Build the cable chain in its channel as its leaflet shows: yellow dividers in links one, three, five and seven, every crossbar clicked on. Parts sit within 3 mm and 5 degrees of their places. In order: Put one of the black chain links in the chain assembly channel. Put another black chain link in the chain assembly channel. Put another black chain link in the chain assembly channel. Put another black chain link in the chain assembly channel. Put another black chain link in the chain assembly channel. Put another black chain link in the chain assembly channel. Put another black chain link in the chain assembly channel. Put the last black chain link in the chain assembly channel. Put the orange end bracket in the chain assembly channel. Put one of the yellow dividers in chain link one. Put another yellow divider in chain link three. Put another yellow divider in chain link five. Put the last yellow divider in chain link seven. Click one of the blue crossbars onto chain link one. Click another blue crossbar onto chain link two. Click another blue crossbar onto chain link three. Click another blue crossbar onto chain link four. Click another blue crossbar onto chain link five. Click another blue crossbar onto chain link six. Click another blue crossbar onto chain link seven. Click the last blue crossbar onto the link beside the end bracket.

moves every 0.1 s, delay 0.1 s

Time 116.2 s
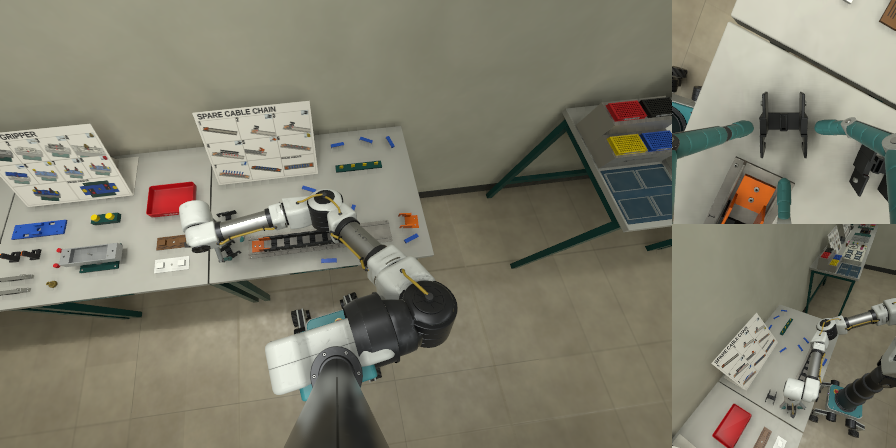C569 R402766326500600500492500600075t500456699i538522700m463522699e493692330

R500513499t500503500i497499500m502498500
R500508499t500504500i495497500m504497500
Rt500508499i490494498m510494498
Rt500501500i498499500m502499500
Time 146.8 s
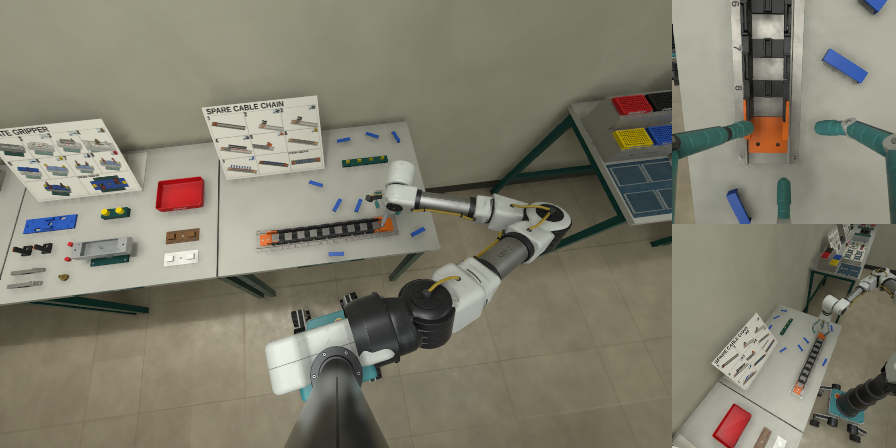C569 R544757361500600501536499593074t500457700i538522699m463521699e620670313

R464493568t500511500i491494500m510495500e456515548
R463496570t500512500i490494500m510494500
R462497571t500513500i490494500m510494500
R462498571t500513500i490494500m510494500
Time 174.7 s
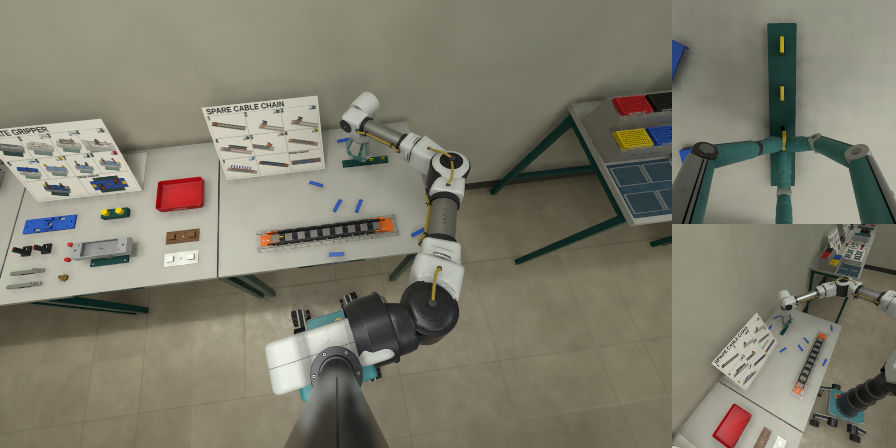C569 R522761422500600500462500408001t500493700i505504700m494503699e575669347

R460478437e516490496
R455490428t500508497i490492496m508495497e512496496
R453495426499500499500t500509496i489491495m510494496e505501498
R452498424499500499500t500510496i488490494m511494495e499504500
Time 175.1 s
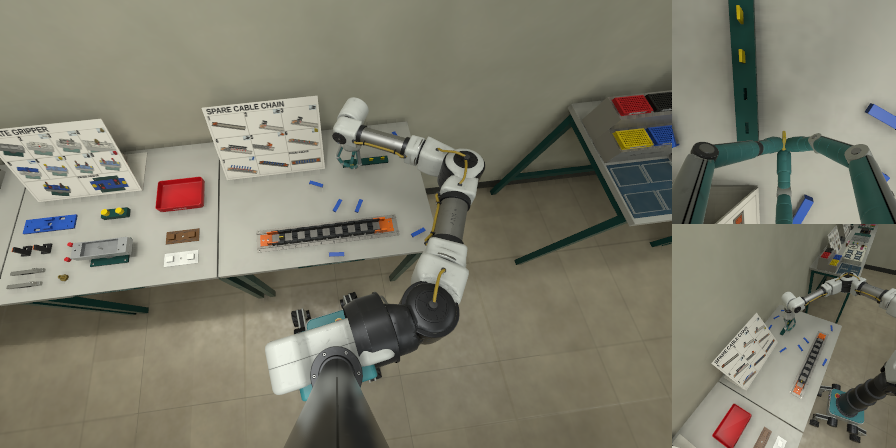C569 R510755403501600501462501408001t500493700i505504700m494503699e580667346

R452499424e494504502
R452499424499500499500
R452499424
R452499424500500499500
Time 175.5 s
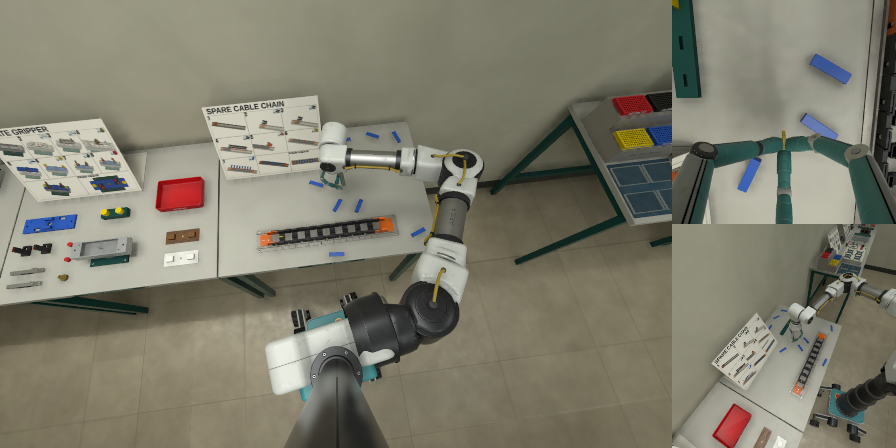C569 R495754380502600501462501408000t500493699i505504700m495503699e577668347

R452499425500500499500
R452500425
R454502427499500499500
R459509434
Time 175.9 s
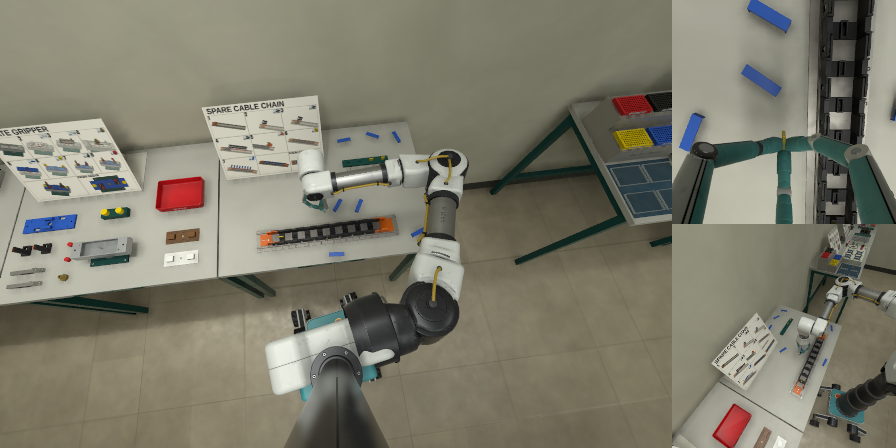C569 R480754357503600501462502408000t500493699i505504700m495503699e567672350

R466517446e465515504
R478525464e477517500
R488527480
R496520492500500500500
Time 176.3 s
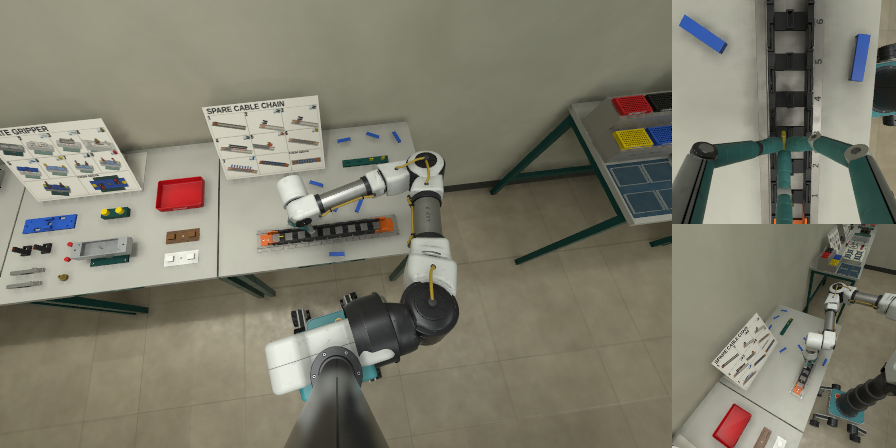C569 R471760341504600500462502408000t500493699i505504700m495503699e558677351

hold
hold
hold
hold
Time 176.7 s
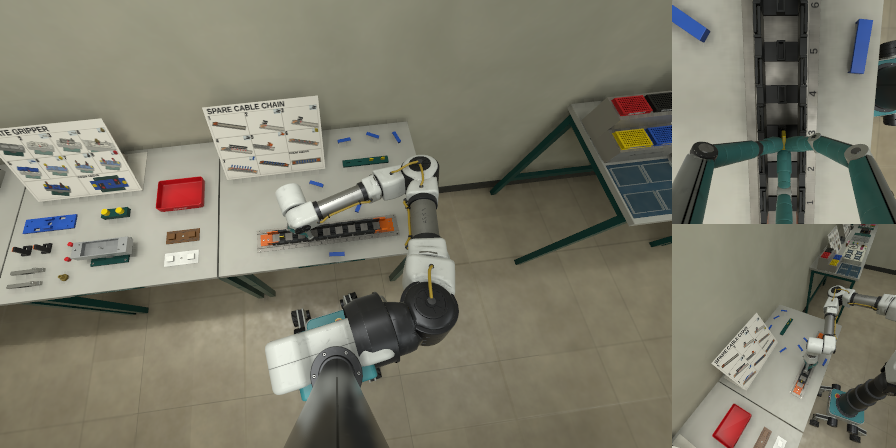C569 R470764340504600500462502408000t500493699i505504700m495503699e557679350

hold
hold
R499500499
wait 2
R499501500
R499502500
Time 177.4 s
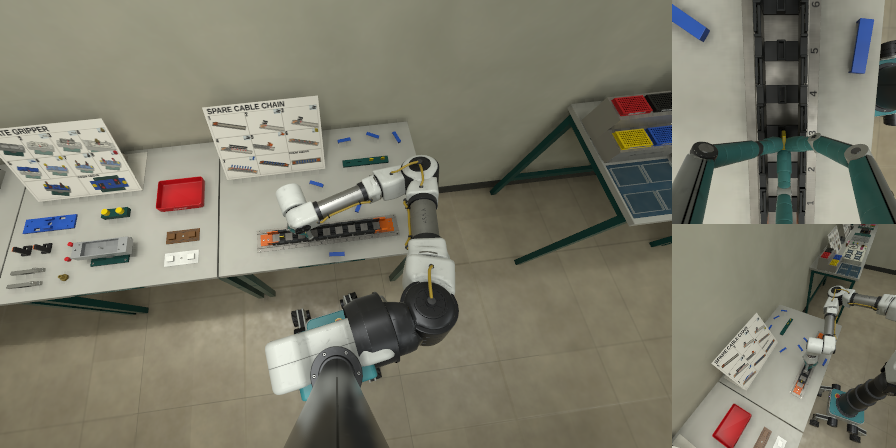C569 R470765340504600500462502408000t500493699i505504700m495503699e557679350

R499504500i488490494m509494496
R499505500
R500506499
R500506499
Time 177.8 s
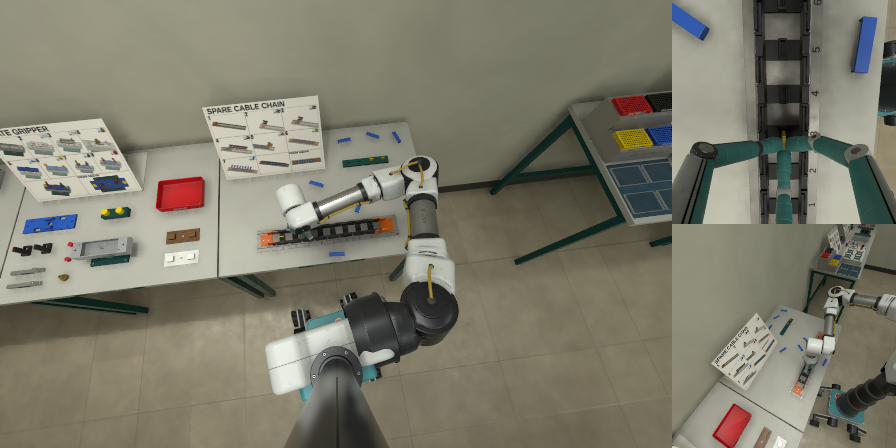C569 R470766340504600500462502408000t500493699i505504699m495503699e557680350

hold
R499503499
hold
hold
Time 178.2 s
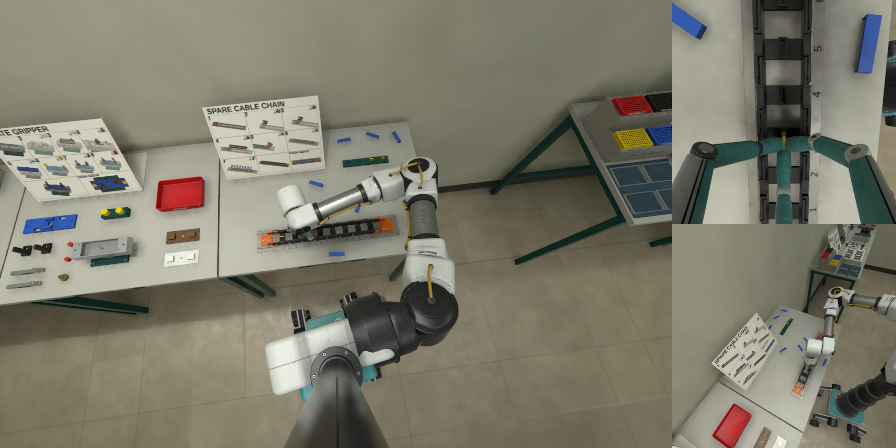C569 R470768340504600500462502408000t500493699i505504699m495503699e557680350

hold
R499498499t500507497i491492496m507496497
R499496499t500502499i497497499m502499499
Rt500499500i500501500m499500500
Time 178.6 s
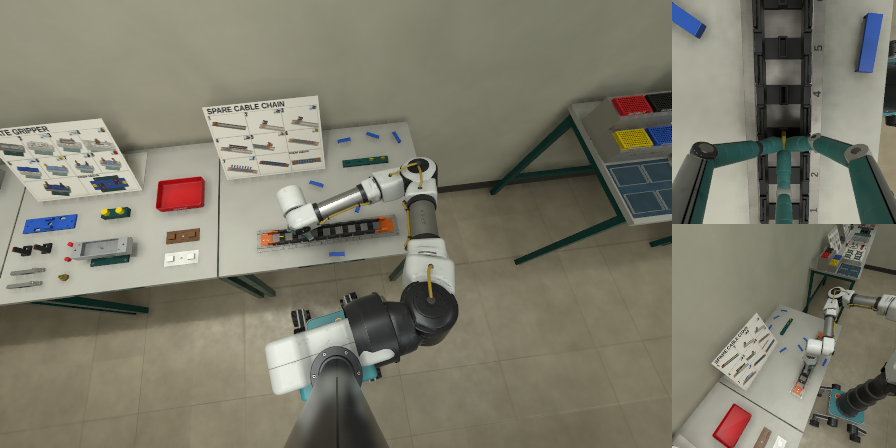C569 R470768340504600500462502408001t500492699i506503700m494503699e557680350

Ri501501500m499501500
R500498499t500499500i502501500m499501500
Rt500498500m498501500
Rt500496500i504502500m496502500
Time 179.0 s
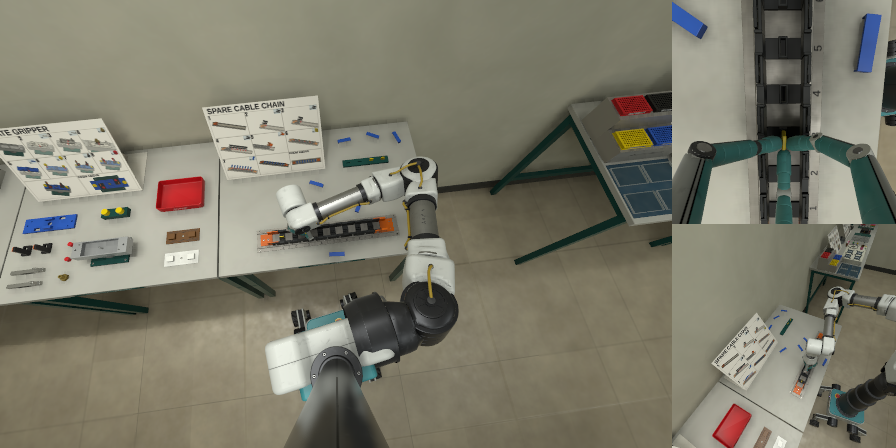C569 R470767340504600500462502408005t500491699i508505700m493504699e557680350

hold
hold
Rt500498500i503502500m499501500
R500498498t500497500i504502500
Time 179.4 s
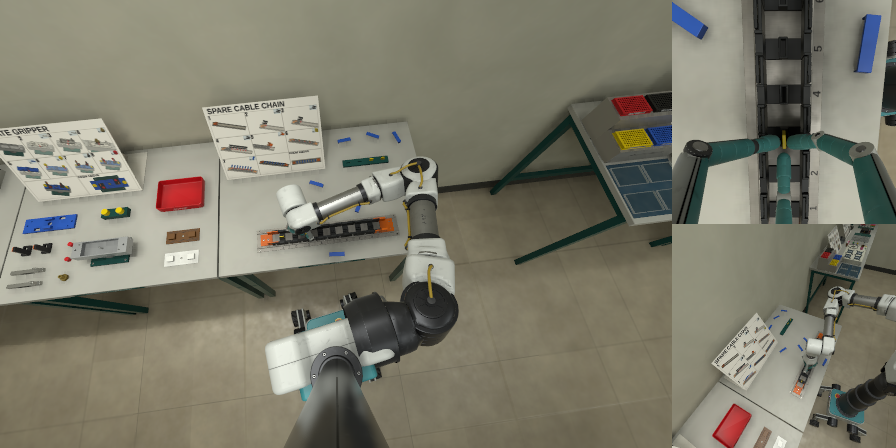C569 R470767340504600500462502408011t500488699i509505699m489506699e557680350

R500497498t500497501
R499496498i504503501
R499495499t500498501i503503501
R499496499
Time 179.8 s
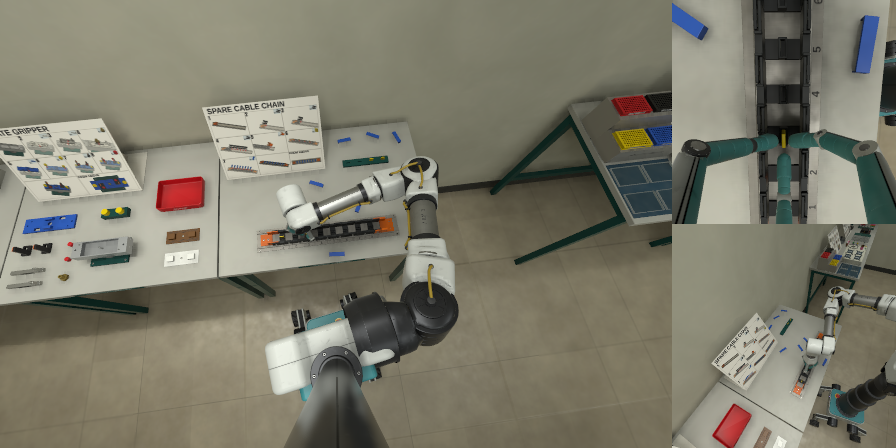C569 R470766340504600500462502408015t500486700i512507699m489507699e557680350

Ri501502501
Rt500501499i499500500
Rt500501500i498499500
Rt500501500
hold
R500497499
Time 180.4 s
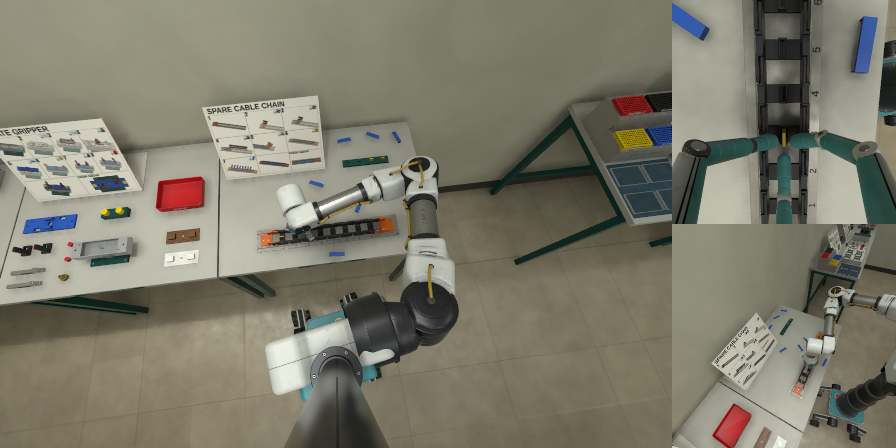C569 R470766340504600500462502408014t500486700i512507700m489507699e557679350

R501488501
R504477505t500498500i502501500m497501500
R516471521
R530472538500500501500
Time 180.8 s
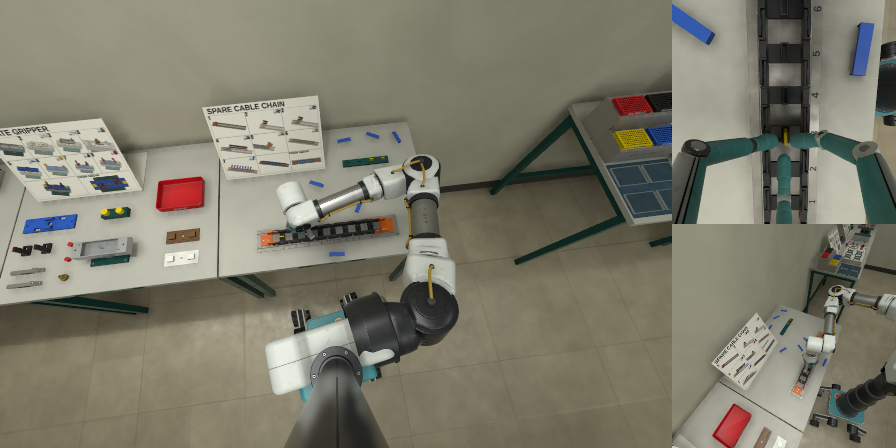C569 R472761342504600501462502408018t500485700i513508700m487507699e559677350

R543481554i501500500
R550489563
R553495567500500501500
R554497569e541488488
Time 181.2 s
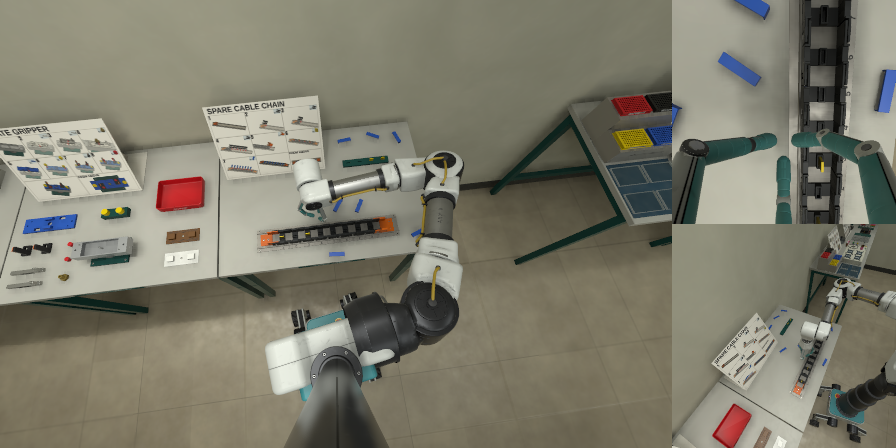C569 R486756361503600500462501408019t500484700i514508700m486508699e573671348

R554498569e535487489
R554498569
R554498569501500501500
R554498569
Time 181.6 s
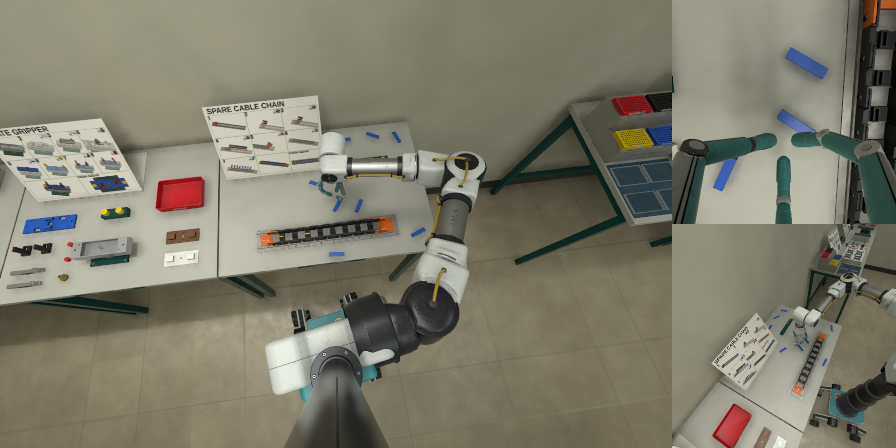C569 R502756383502600500462501408019t500484700i514508700m486508699e583668345

R554498569
R555498569
R554499569500500501500e497497502
R553500568e490498505
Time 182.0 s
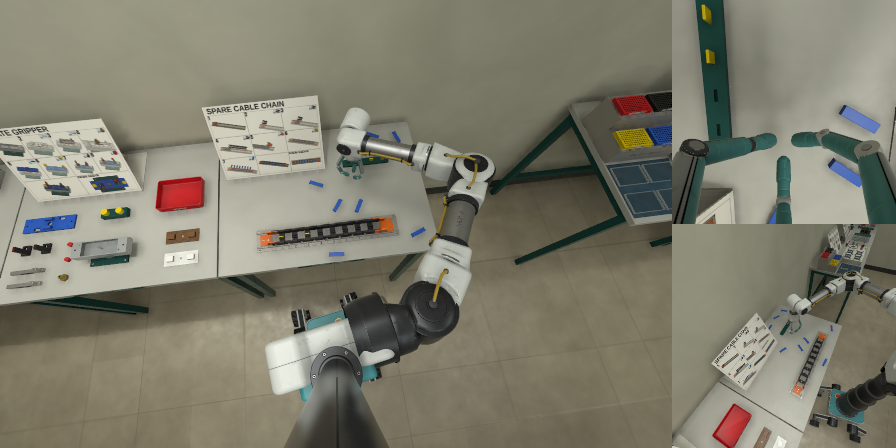C569 R519756405501600499462500408019t500484700i514508700m486508699e585667344

R549505562e485502506
R542511553e480507507
R530519537e481510505
R518522522
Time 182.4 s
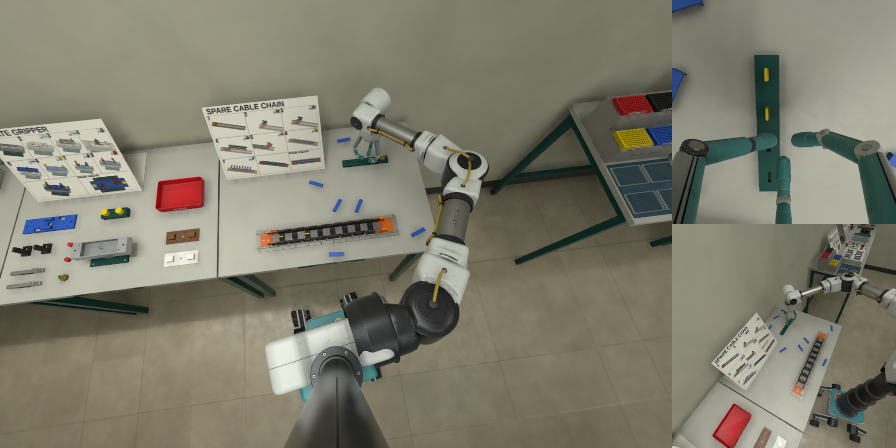C569 R533759423500600499462499408019t500484700i514508700m486508699e579668346

R509518509
R503510502
hold
hold
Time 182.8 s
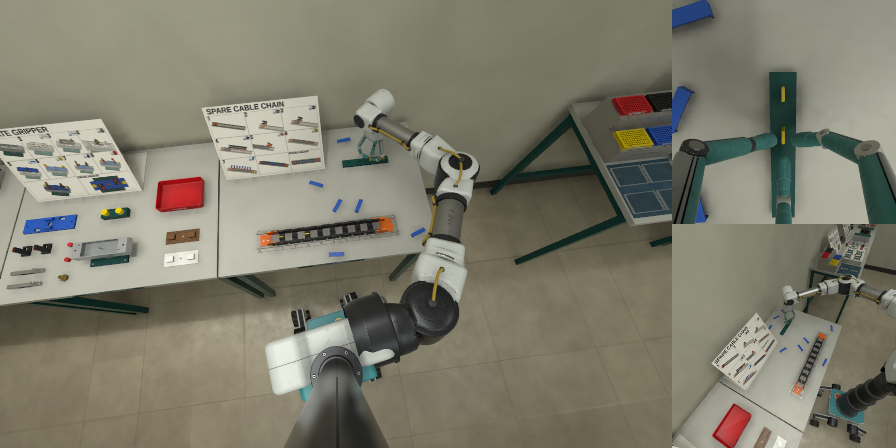C569 R535764426500600499462499408019t500484700i514508700m486508699e577670346

hold
hold
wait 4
R500501498
R500505498
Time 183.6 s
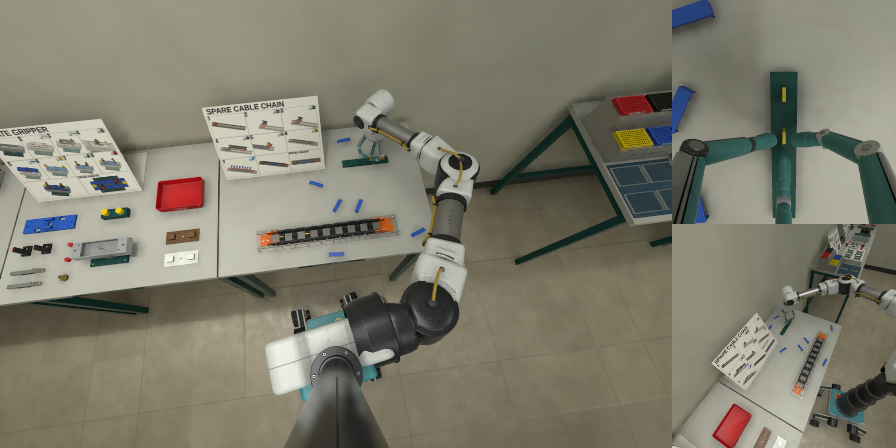C569 R535764426500600500462500408019t500484700i514508700m486508699e577670346

R500509498
R500510498
R499508498
R499505498t500503500i497498500m502499500
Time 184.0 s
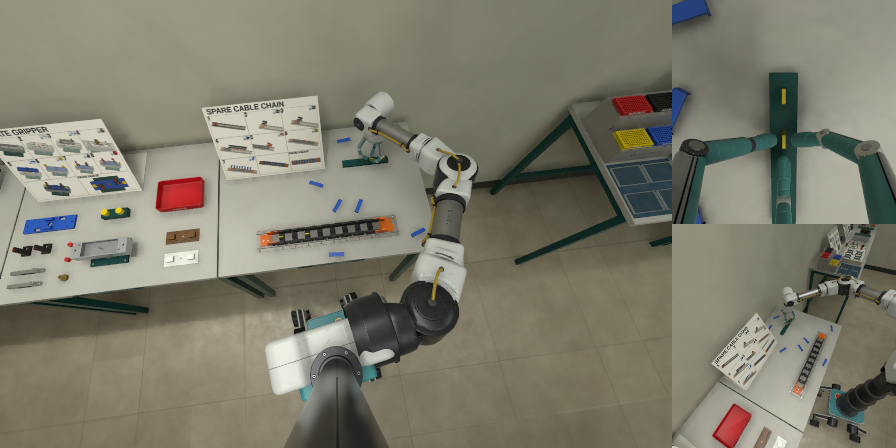C569 R535767426500600500462500408019t500484700i514508700m486508699e577672346

Rt500503499i496498499m503499499
R499500499t500507498i491495497m508496498
Rt500501500i499500500m500501500
Rt500503499i497498499m503498499
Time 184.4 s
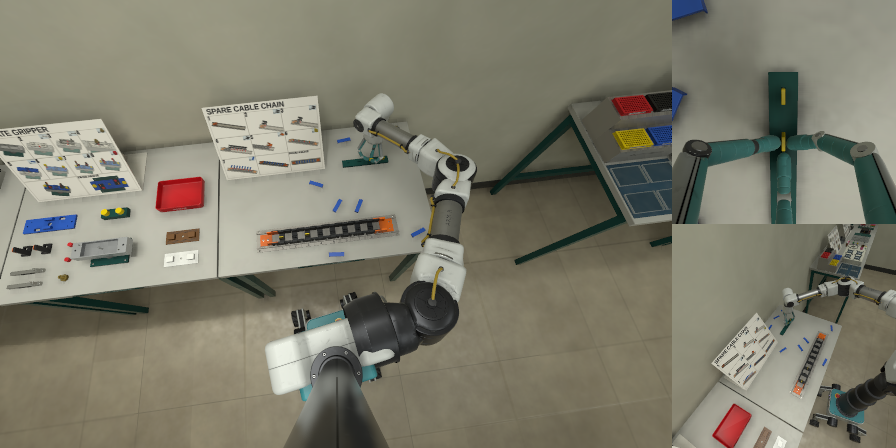C569 R535768426500600500462500408007t500490698i507504698m491505698e576672346

Rt500507498i492495497m507496497
Rt500508497i490494496m510494496
hold
Rt500506498m507496498
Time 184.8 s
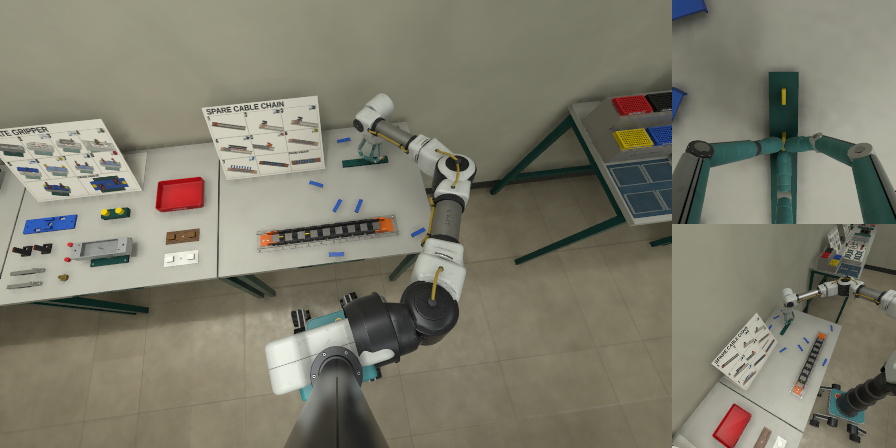C569 R535768426500600500462500408002t500492698i506504698m493504697e576672346

hold
hold
Ri492494497
hold
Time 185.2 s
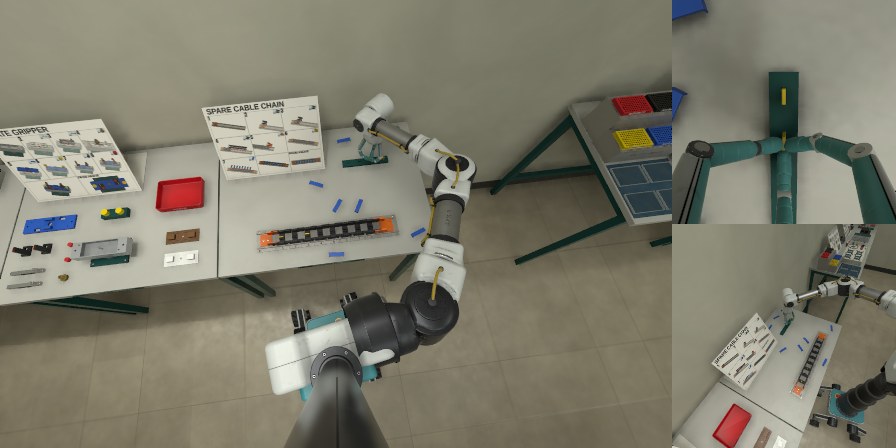C569 R535768426500600500462500408002t500492698i506504698m493504698e576672346

hold
R499496498
R499488498
R498477496
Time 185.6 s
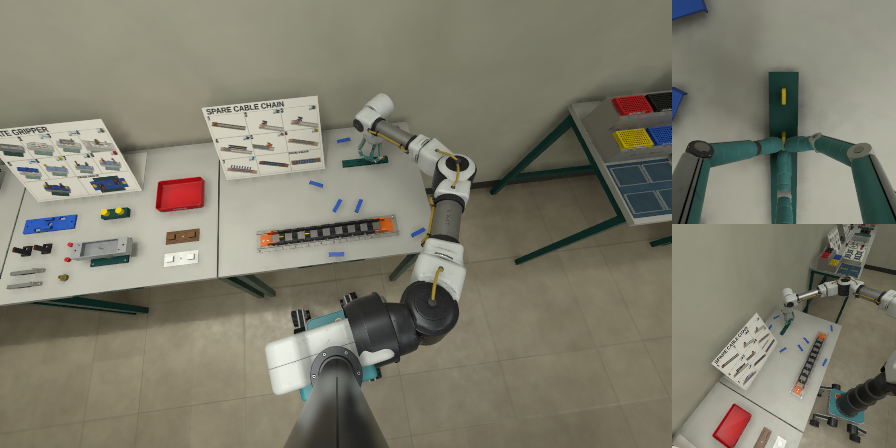C569 R535768426500600500462500408002t500492698i506503698m493504698e577672346

R493465485
R485460470
R477466452e531482489
R469477438500500499500e530488487
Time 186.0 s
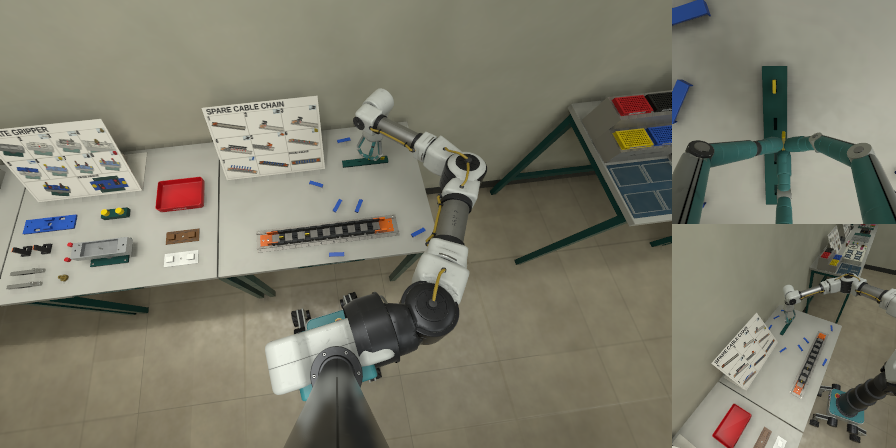C569 R532757419500600500462500408002t500492698i506503698m493504698e584667344

R465488429e525495488
R462494425e520500489
R462498424499500499500e514501492
R462499424
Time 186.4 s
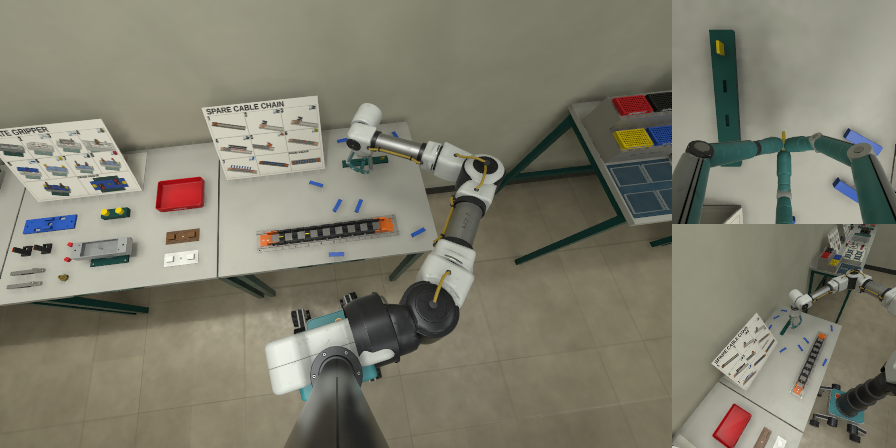C569 R521754397502600501462501408002t500492698i506503698m493504698e591665341

R462499424499500499500
R462499424
R462499424499500499500
R462499424
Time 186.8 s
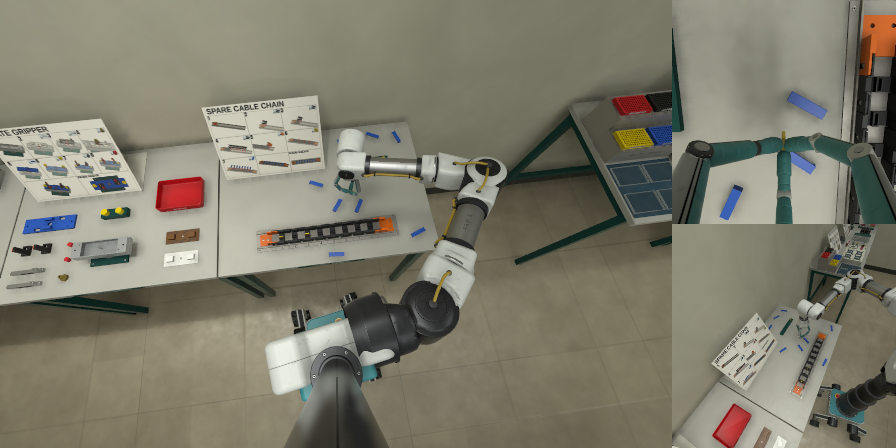C569 R509754374503600501462502408002t500492698i506503698m493504698e591667340

R462500425500500499500
R464503427e479509509
R468510437
R475518449499500499500
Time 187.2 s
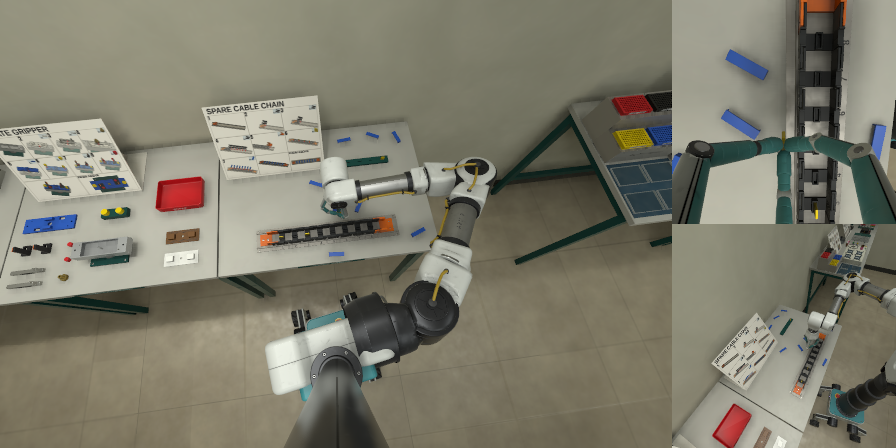C569 R498755351504600501462503408002t500492698i506503698m493504698e585670343

R484524467
R492526482
R496519492
R499511497
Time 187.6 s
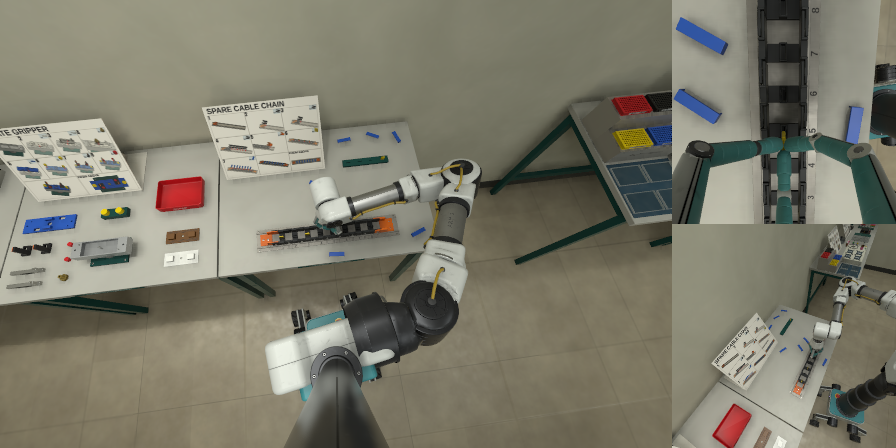C569 R495763343505600500462502408002t500492698i506503698m493504698e581675344

hold
hold
hold
hold
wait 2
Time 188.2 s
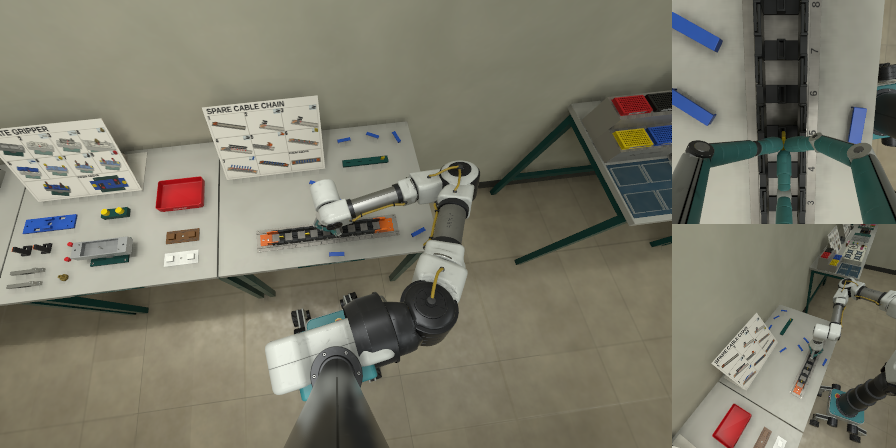C569 R495764343504600500462502408002t500492698i506503698m493504698e581676344

R499500499
Ri492493496
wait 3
R500500500
R500501500
R500504500
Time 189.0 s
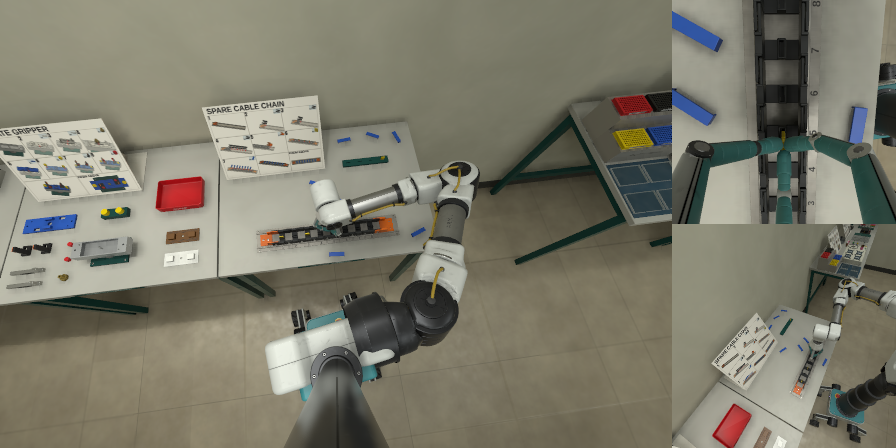C569 R494765344504600500462502408002t500492698i506503698m493504698e581676344

R499505499
R499506499
R499506499
hold
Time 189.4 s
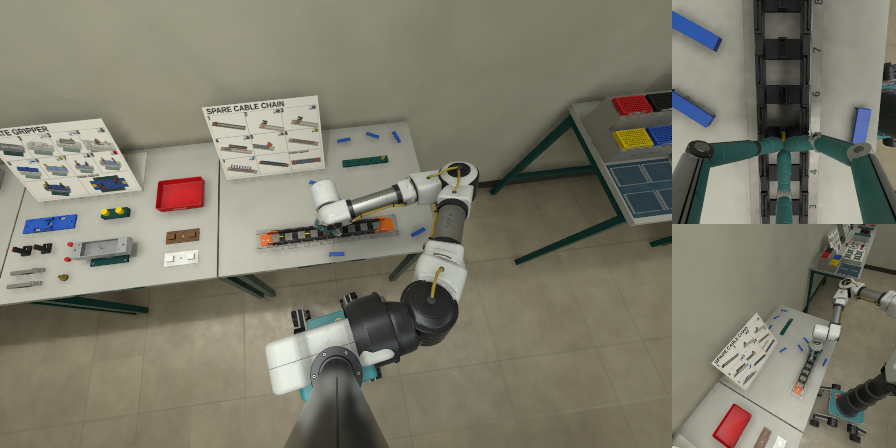C569 R495766344504600500462502408002t500492698i506503698m493504698e581677344

hold
R499501499
hold
hold
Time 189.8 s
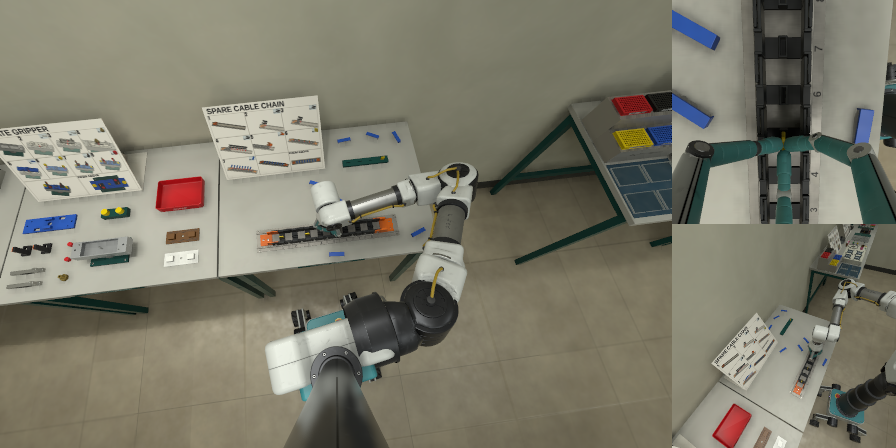C569 R494767344504600500462502408002t500492698i506503698m494504697e581678344

hold
R500497499t500503499i496497498m503498499
R500495498t500499500i500500501m500500501
Ri501500500m499501500
Rt500499500i501501500m499501500
